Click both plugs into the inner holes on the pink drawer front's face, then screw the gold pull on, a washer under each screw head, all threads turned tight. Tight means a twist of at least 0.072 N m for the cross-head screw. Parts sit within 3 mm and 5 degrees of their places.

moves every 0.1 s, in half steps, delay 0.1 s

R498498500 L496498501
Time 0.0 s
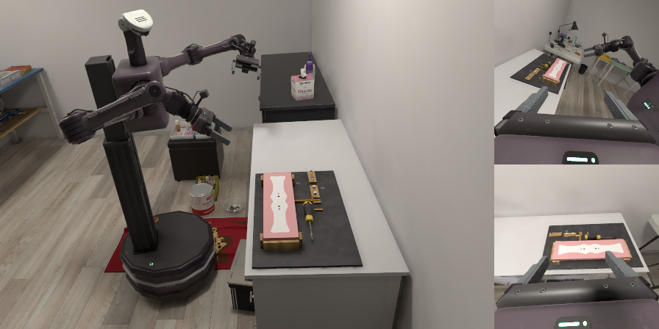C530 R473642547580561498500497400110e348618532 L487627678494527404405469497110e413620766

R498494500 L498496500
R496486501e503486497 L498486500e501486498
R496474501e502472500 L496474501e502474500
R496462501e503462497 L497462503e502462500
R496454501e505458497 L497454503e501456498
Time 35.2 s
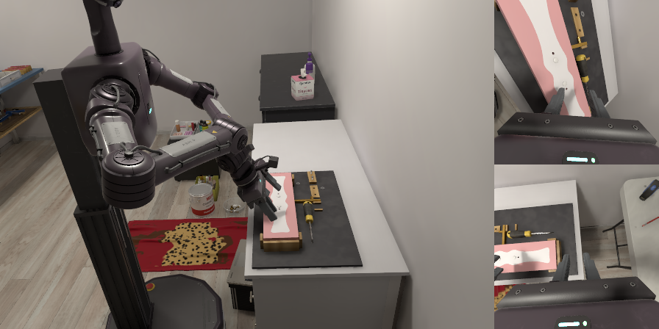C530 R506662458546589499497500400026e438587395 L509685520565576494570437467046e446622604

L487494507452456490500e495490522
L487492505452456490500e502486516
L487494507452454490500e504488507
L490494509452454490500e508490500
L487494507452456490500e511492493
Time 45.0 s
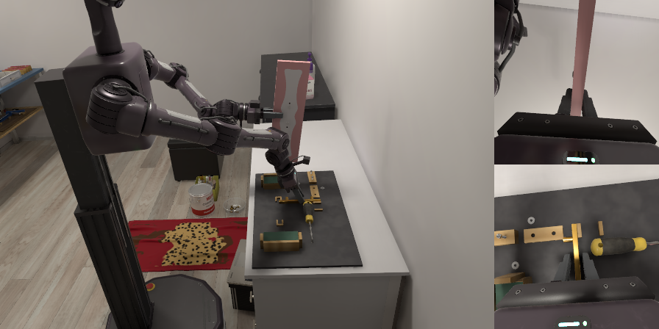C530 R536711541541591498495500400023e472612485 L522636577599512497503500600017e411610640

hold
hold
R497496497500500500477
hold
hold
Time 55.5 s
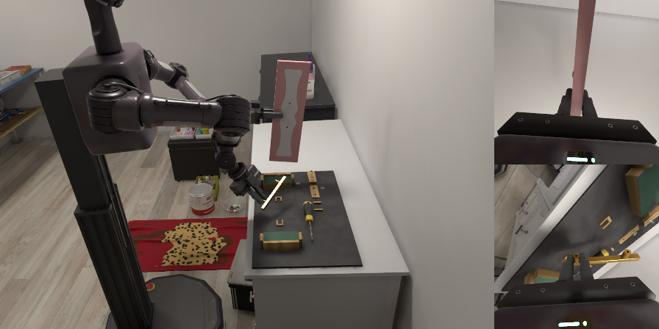C530 R499696524554584498565460564011e481592468 L522636576599512497503500600017e411610640

R502490516538556494500
R502490516538554494500
R504490515538556496500
R504490515538556496500e494518501
R504490515536554495500
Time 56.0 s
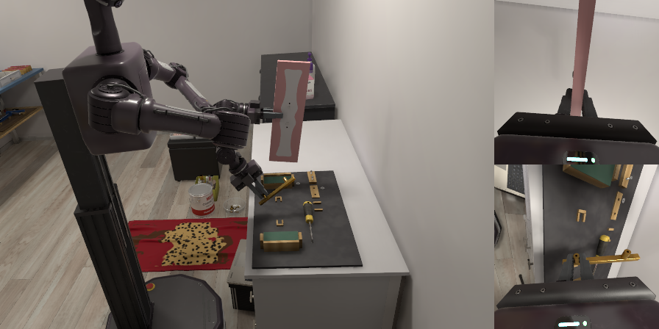C530 R500694528555584498583446512011e480599466 L522636576599512497503500600017e411610640

R503490518536554495500
R502492516538554496500
R502492514538554496500
R502492514538556494500
R502494514538556494500
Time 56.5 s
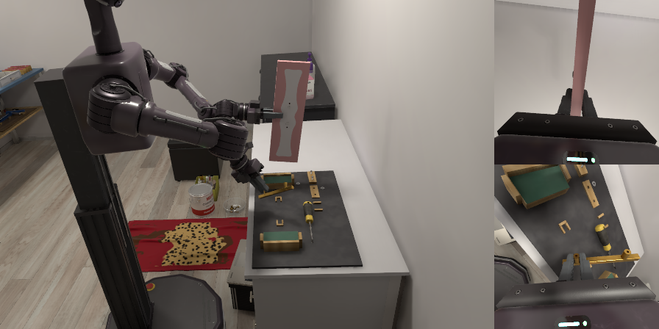C530 R502692534557582498568452445011e477607466 L522636576599512497503500600017e411610640

R502494516538554496500
R504494515538554496500e481538497
R504496515538554494500e479542497
R503498514538554494500
R502498516538552496500
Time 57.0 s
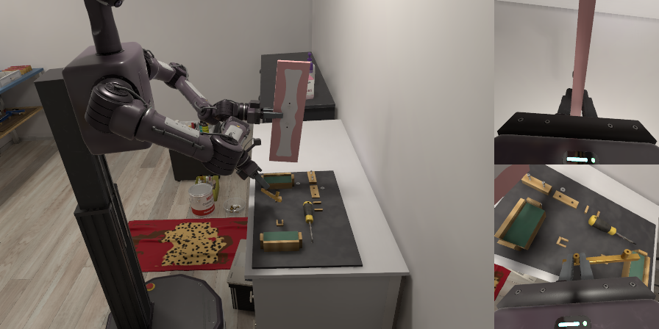C530 R503692538558582498532475409011e473616465 L522636577599512497503500600017e411610640

R503504514536548497500
R507512511530542496500
R512528505518526497500
R515540502
R510528499
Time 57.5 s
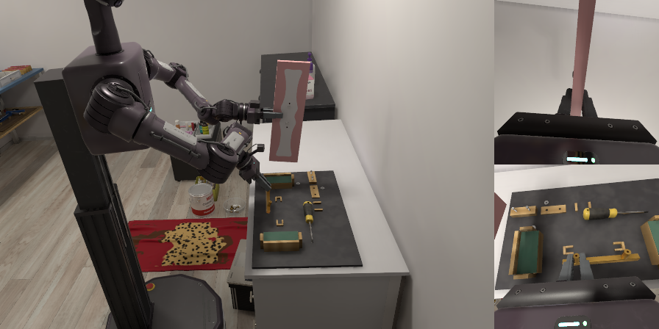C530 R506697541558581498496500400011e469622466 L522636576599512497503500600017e411610640

R503506497
hold
hold
hold
hold
hold
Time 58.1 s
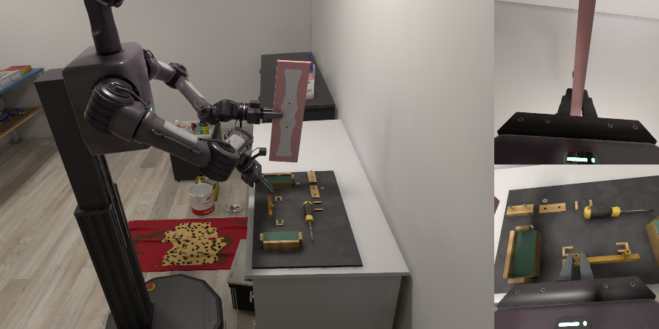C530 R507699541559581498497500400011e470621466 L522636576599512497503500600017e411610640

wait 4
R514510497498500499500
R530520494496500499500
R536524495494500501500
R532522496496500501500
R517520496498500499500
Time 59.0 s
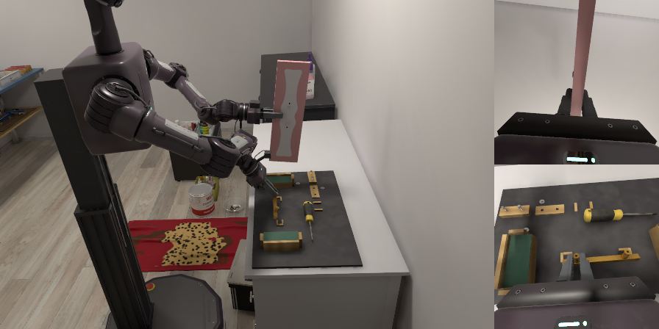C530 R513704541558581495497496400011e471619470 L522636577599512497503500600017e411610640

R505514497
R498506500
R497502503
R497500503504500501500
R498500499506500499500
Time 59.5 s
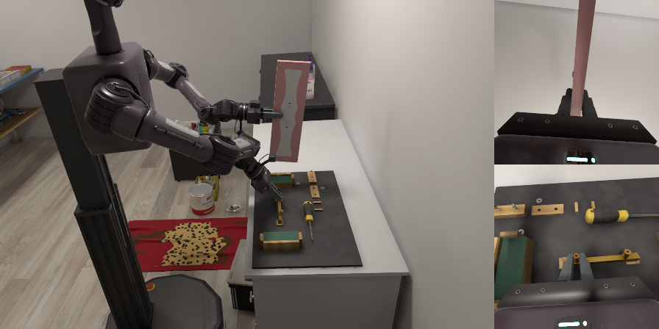C530 R515707541559581495497496400011e471619471 L522636576599512497503500600017e411610640

R498500499506500490500
R498498499503500481500
R496498499499500471500
R493496498497500464500
R491498498498500461500
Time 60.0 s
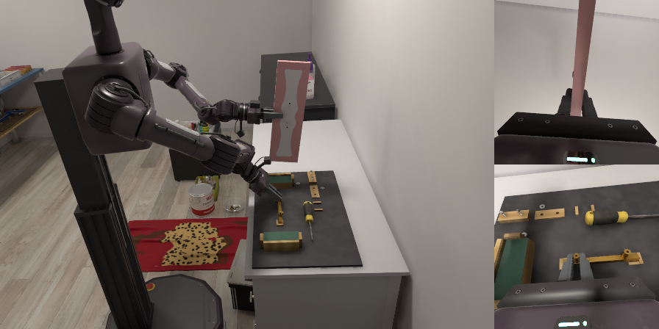C530 R515707541569572497497500400011e471618471 L522636576599512497503500600017e411610640

R491500498499500463500
R493502498500500477500
R495504497500500492500
hold
hold
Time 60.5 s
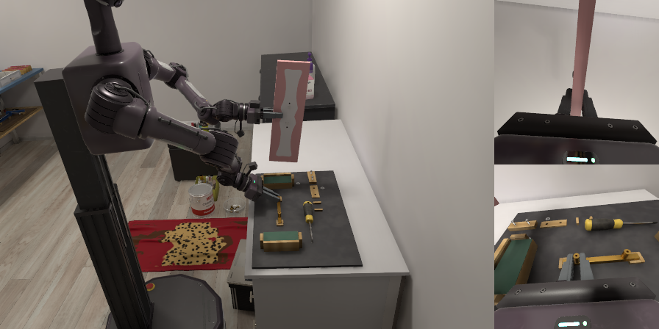C530 R514708541585553497496500400011e470618478 L522636577599512497503500600017e411610640

hold
hold
R498500499500500502515
hold
hold
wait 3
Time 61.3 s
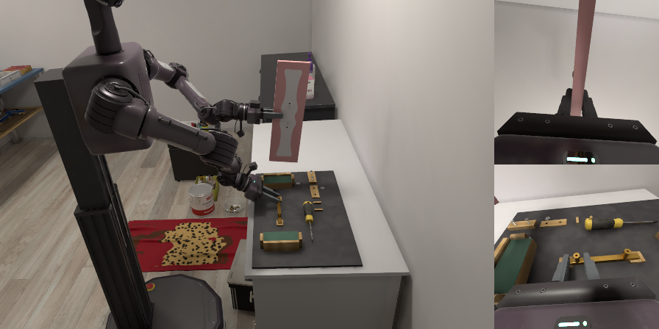C530 R514708541585553497496500400026e470618478 L522636576599512497503500600017e412610640

R497492497
R493470496
R488448493500500502500
R477442483500500523500
R470442473501500545500
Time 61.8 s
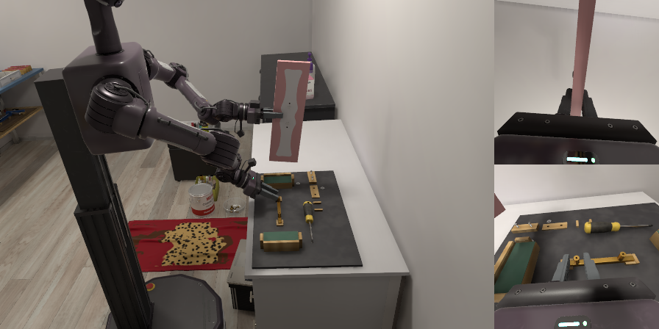C530 R512703541584554497496500400026e471617474 L522636577599512497503500600017e412610640

R474442457504500547500e474536406
R481442443504500538500e463542427
R486444429502500524500
R494446419499500513500
R497460433e481508459
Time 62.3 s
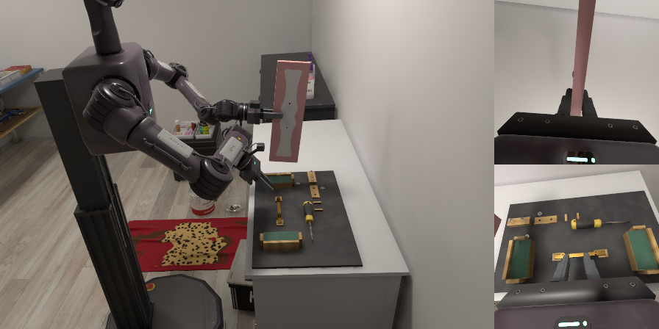C530 R507687528561579499497501400026e465626450 L522636576599512497503500600017e411610640

R496476453499500502500e494498477
R495484466499502502500e496498483
R496486470499502504500e492504484
R496484476500500502500e510482483
R496482470500498502500e549424473
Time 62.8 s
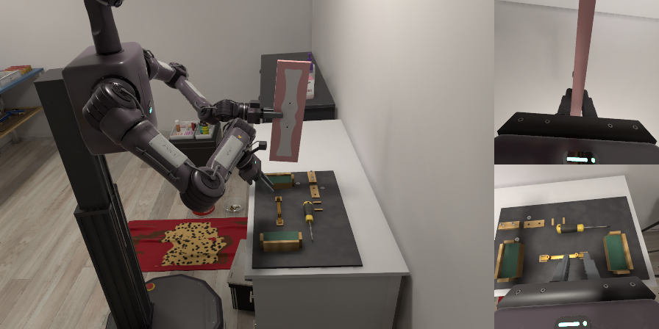C530 R507680516558582498497500400026e461627442 L522636577599512497503500600017e411610640

R498474443499500504500e555390451
R498466412500502506500e524394426 L497496497501500498500
R495462400500502508500e496406412 L489500472522504498500
R494462398500500508500e477408411 L479506441549506498500
R497464400500500508500e459426412 L477518427563506494500
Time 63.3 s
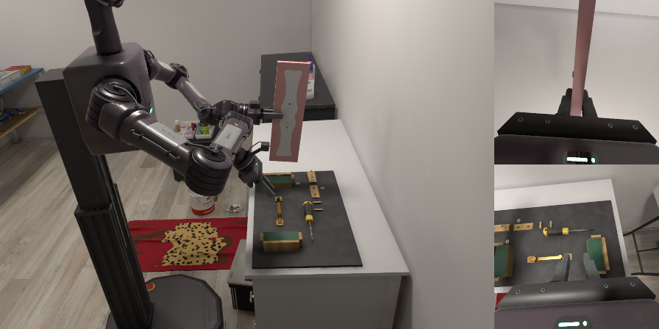C530 R507672499554584498497500400026e468604426 L522637575599512497504493600017e412611640

R497468400502500508500e434450414 L477534425564506494500
R497474400502500508500e421462419 L477550427563508496500
R497476400500500506500 L478562431561508497500
R496482398500500506500 L478568438557506496500
R497488400500500506500 L479568441553506497500e525542438
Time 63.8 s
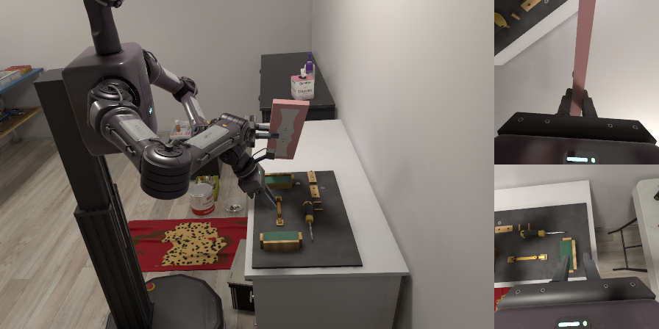C530 R507665471548587499497500400026e450589402 L517648555599511497510438578017e422624626

R497492433499500504500 L479568443553506497500e515542438
R498496476 L480572445553506497500e494550437
L481580451549506498500e477556436
L483586457545506497500e479548435
L483590459545506497500
